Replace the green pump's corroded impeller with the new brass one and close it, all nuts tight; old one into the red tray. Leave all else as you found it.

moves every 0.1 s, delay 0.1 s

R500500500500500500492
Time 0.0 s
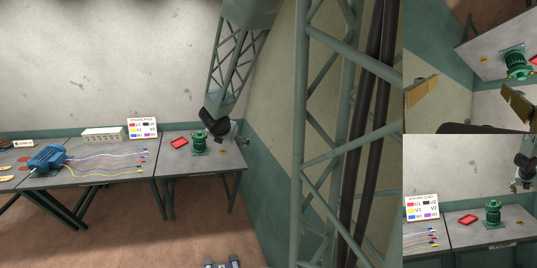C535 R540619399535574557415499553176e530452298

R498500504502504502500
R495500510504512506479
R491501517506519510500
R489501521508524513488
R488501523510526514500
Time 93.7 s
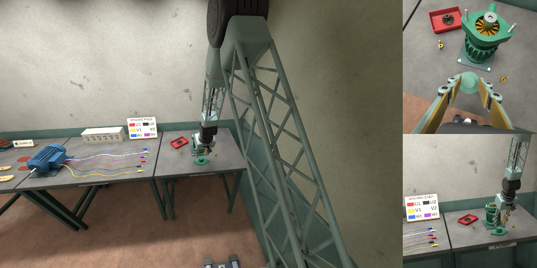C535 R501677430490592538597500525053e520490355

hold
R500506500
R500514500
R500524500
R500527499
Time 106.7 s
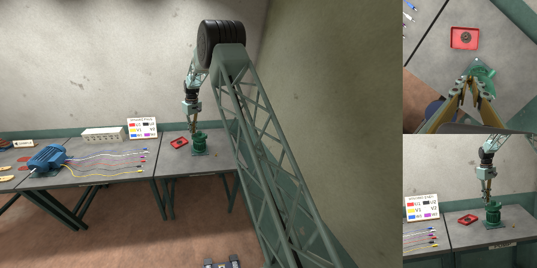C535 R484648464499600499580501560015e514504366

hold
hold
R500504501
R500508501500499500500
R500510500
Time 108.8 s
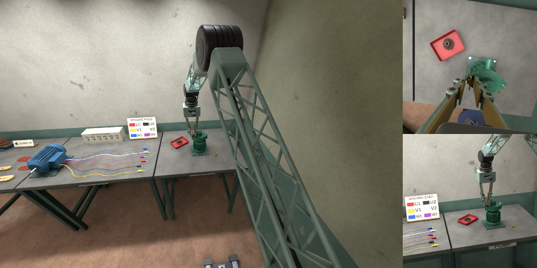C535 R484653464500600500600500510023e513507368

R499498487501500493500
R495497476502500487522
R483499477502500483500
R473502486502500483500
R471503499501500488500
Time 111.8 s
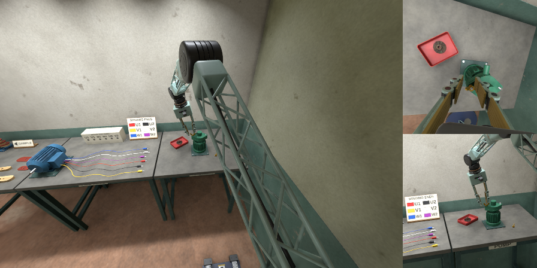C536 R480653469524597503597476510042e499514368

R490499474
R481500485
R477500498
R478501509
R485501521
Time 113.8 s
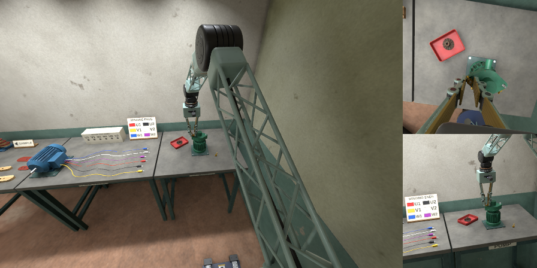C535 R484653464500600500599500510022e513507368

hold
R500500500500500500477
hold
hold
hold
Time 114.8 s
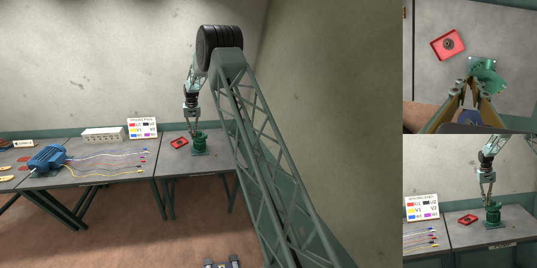C535 R484653464500600500599500510015e513507368

R500500500500525500500
R500500500500536500500
R500500500500540500500
R500500500500540500500
R500500500500539500500
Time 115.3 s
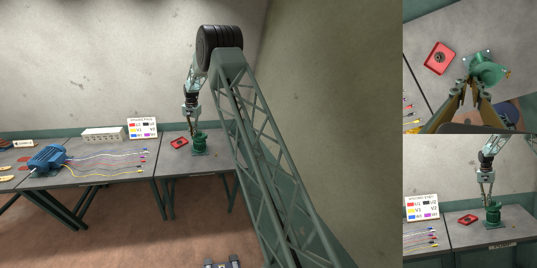C535 R484653464500600500590500456015e513507368

R500500500500539500500
R500500500500540500500
R500500500500540500500
R500500500500539500500
R500499500500539500500
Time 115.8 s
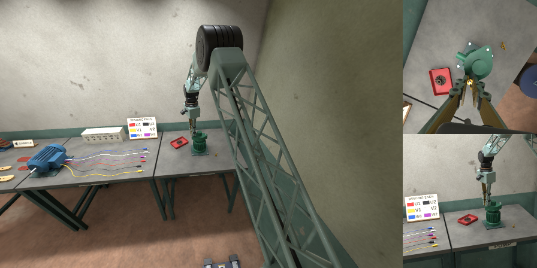C535 R484653464500600500536500407015e513507368

R500499500500540500500
R500499500500541500500
R500499500500541500500
R500499501500533500500
R500499501500518500500
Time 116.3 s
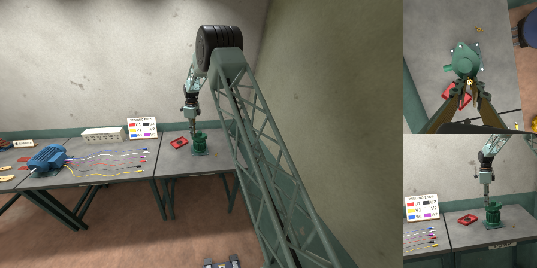C535 R484653464500600500467500405015e513507368

hold
hold
R500499500501504500515
hold
hold
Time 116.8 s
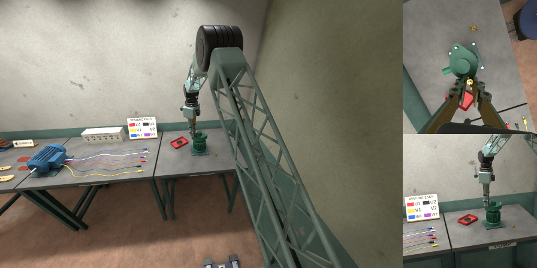C535 R484653464500600500461500408016e513507368

R500501500
hold
hold
hold
R500492500
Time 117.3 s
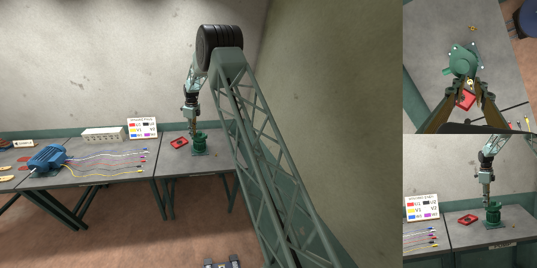C535 R484653464500600500458500409030e513507368

R501484500
R505475498500496500500
R512472496499490500500
R526475490499483500500
R539484486500477500500
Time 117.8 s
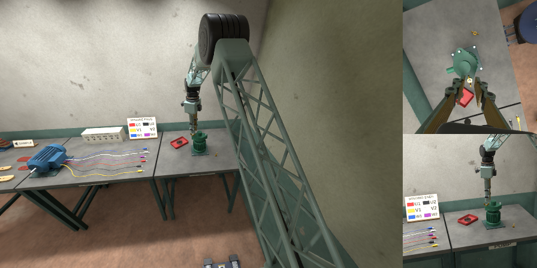C535 R488642463500600500468500405030e515501364

R547494484500474500500
R547501484499473500500
R544509485499475499500
R541513486499476499500
R537519486499477499500
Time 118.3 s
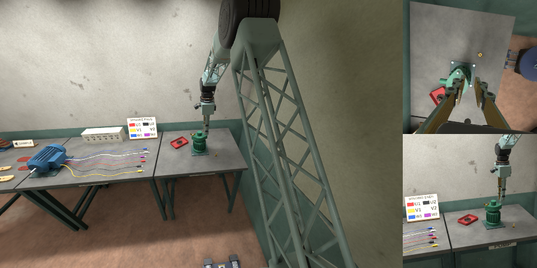C535 R511642454499600501515501401030e528491358

R533526489499477499500
R527532490499477499500
R524538492499476498500
R519543493500475498500
R514546495500474499500
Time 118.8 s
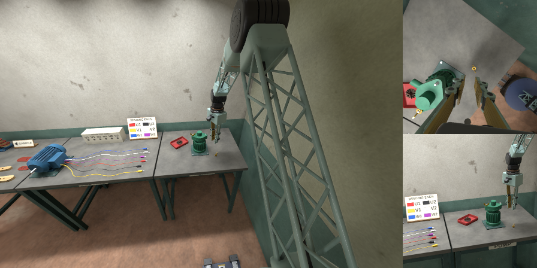C535 R527659449499600500557500418030e537493362

R510548496500474499500
R506546498500476499500
R502535499501484500500
R501522500501492500500
R500509499
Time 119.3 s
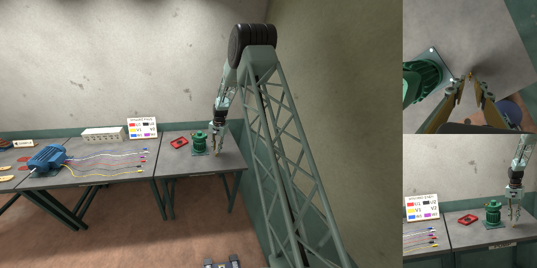C536 R531681447500600499584500445030e538506372

hold
hold
hold
R500506501
R501512501
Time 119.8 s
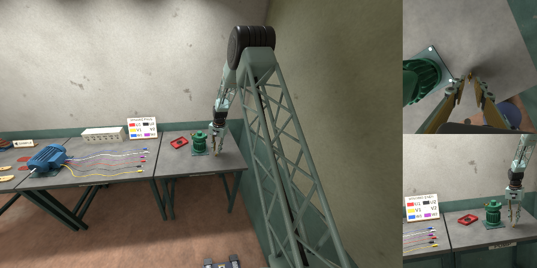C535 R531683447500600500585500447030e538507373

R501520500
R500522500
R500519500
R500512500
R500504500
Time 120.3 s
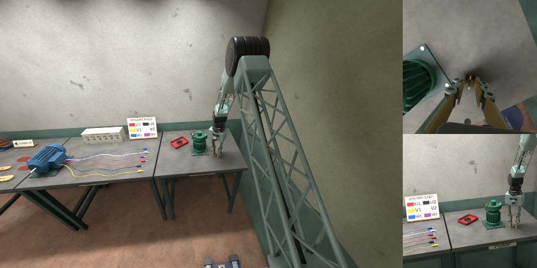C536 R531693447500600499585500447030e538513377

hold
hold
R500499500500500500470
R500500500
hold
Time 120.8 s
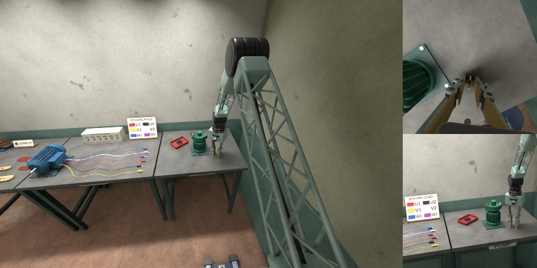C535 R531694447500600500585500447028e538514378

hold
hold
hold
hold
hold
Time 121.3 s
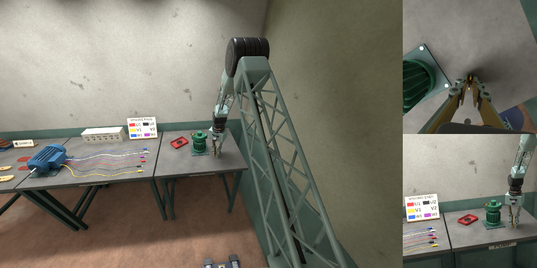C535 R531693447500600500585500447016e538514378

R500493500
R500483500500499500500
R499468501500490500500
R498456501500480500500
R497449502499473500500
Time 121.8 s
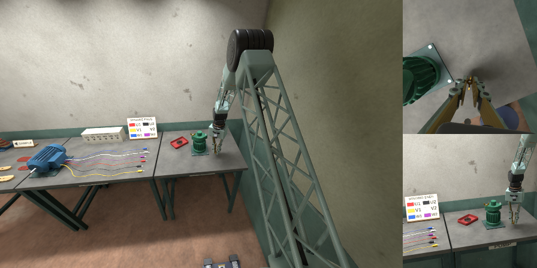C535 R531684447500600501590500456016e538509374

R495448504499470500500
R492450508499470500500
R489451510499471499500
R486458513499473499500
R483465516499475500500
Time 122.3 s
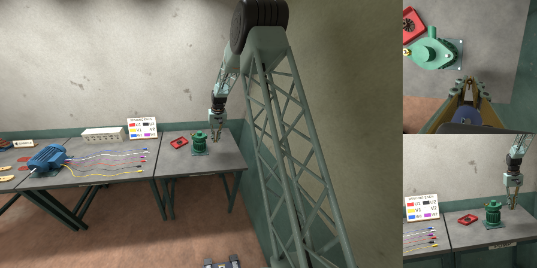C535 R527656451500600501600500510016e537495363

R480474520499477500500
R476480522499478500500
R472490525500477500500
R472499527501478501500
R479507520501485501500
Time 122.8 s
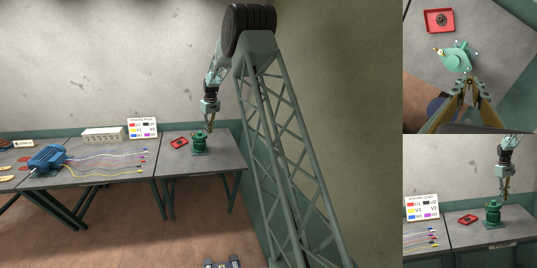C535 R515645463501600499586500551016e531497364

R488511511501492501500
hold
R499503501
hold
R500501500
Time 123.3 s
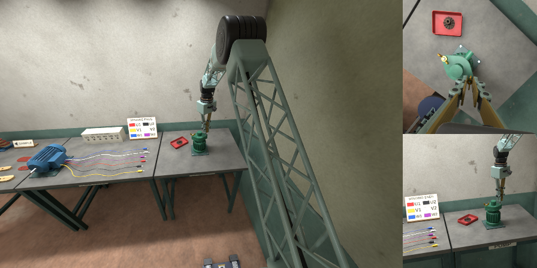C535 R510647467500600500580500561016e528502368

hold
hold
R500504500
R500508500500501500500
R500510500
R500509500
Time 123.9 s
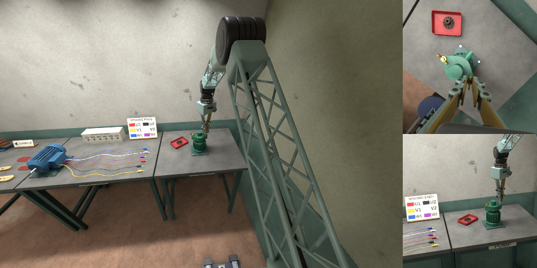C535 R510649467500600500580500560016e528503368

R500507500
R500506500500502500500
R500503500500515500500
R501502500500529500500
R501502500500535500500
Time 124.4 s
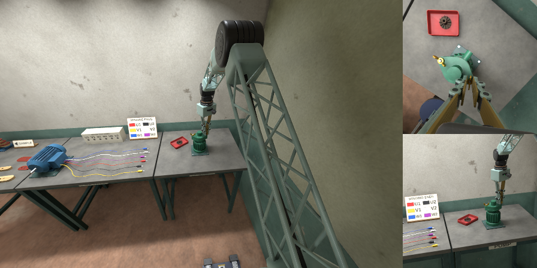C535 R510653467500600500585500552016e527504369

R500502500500533500500
R500502500500521500500
hold
hold
hold
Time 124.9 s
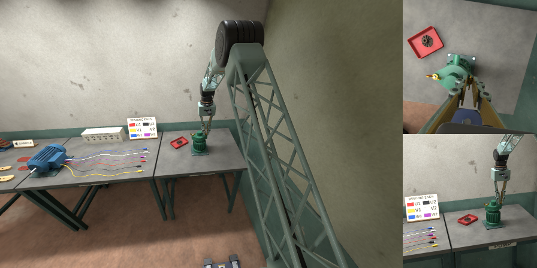C535 R510653467500600500599500510016e527504369

R500502500500500500510
R500502500500500500506
hold
hold
R500500507500500503500
R502498519499500510500
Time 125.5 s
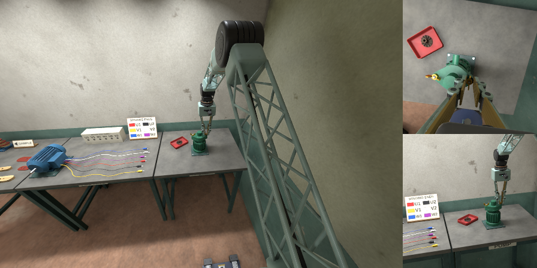C535 R510653467500600500599500510022e528504370

R511499524498500515522
R523502519498500518500
R529503508499500515500
R528502497
R519501485
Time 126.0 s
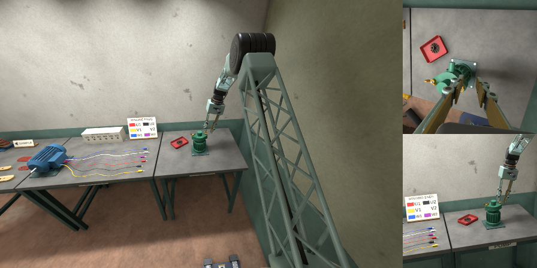C536 R518653475477597497597523510044e542511376

R511499474
R504499468
R497499468
R487500477
R475500489
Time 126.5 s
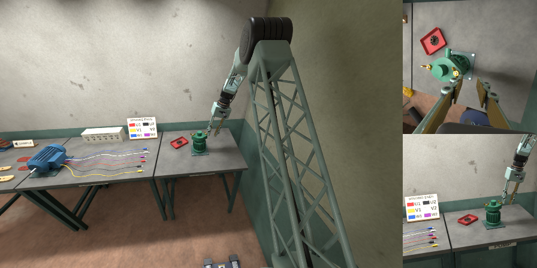C535 R523653463475597498596525510044e546501369

R473500504
R482500519
R493500531
R497501539
R503502533
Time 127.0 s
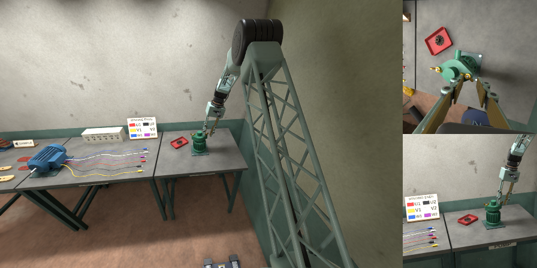C535 R514653464476597497597524510043e541505372

R514501522
R521500509
R523500498
R520500485
R513499474
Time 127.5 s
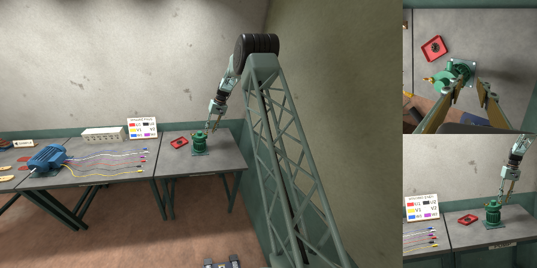C535 R519653475476597496596525510044e545511376

R503499468
R497499468
R487500477
R475500489
R473500505
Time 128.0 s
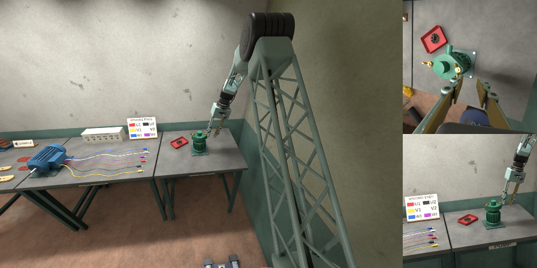C535 R521653460475597499596525510043e545500368

R482500519
R492501531
R496501539
R504502533
R515500521
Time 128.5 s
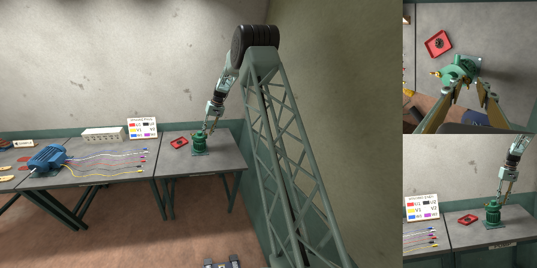C536 R513653470476597496597524510043e541508374

R522500509
R523501498
R519500485
R512499474
R506499465
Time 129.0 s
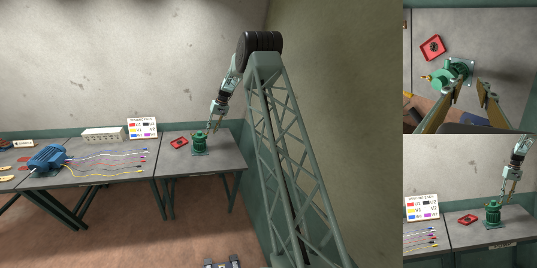C536 R522654472475597497596525510044e546509375

R504499460
R492499467
R473499481
R466500503
R476500527
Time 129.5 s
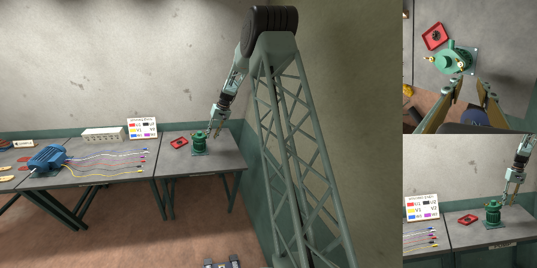C535 R519653456475597499596525510043e544497365

R489500533499500496493
R493500522500500491500
R492498509502500486479
R494500504503500483500
R496502503503500486500
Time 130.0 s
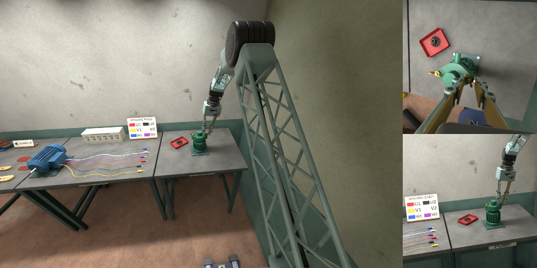C535 R511653466487599497599513510026e534504371

R498501501502500493500
hold
hold
R500501500500500500478
hold
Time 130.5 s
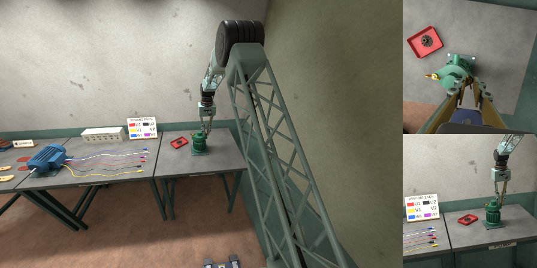C535 R510653467500600500599500510022e528504369

hold
hold
hold
hold
R500500500500503500500
